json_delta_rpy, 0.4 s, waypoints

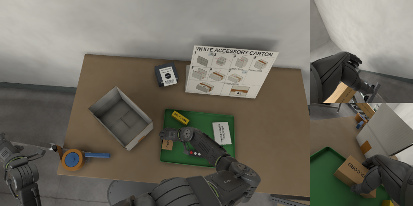R 260 -337 37, 0 -1 -100, 62 79 -1, 50, tips 14 8 105, 18 70 105, 4 71 105, -11 71 102, -23 72 92. L 498 251 325, 52 24 -82, -74 -35 -57, 70, tips 12 2 105, 17 -80 105, 3 -81 105, -11 -81 102, -23 -81 89. Base. Camera 163 -210 1066, 29 -14 -95, -45 -89 0

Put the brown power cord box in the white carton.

{"right": {"position": {"x": 12.4, "y": 8.4, "z": 88.6}, "rotation": {"roll": 2.8, "pitch": -2.5, "yaw": -1.9}, "grip": 0.43, "thumb": {"thumb_x": 3.6, "thumb_y": 44.6, "thumb_z": -15.0}, "index": {"index_x": -0.4, "index_y": -25.6, "index_z": -5.0}, "middle": {"middle_x": -0.1, "middle_y": -12.0, "middle_z": -1.7}, "ring": {"ring_x": 0.9, "ring_y": -7.9, "ring_z": -0.9}, "little": {"little_x": -0.3, "little_y": -3.4, "little_z": 0.0}}, "left": {"position": {"x": -0.1, "y": 0.2, "z": -0.1}, "grip": 0.86, "thumb": {"thumb_x": -0.1, "thumb_y": 0.1, "thumb_z": 0.0}, "index": {"index_x": -0.4, "index_y": 0.2, "index_z": 0.1}, "ring": {"ring_x": 0.0, "ring_y": 0.4, "ring_z": 0.0}, "little": {"little_x": 0.1, "little_y": -0.3, "little_z": -0.4}}, "base": {"forward": 0.1, "left": 0.2, "turn_left": 0.0}}
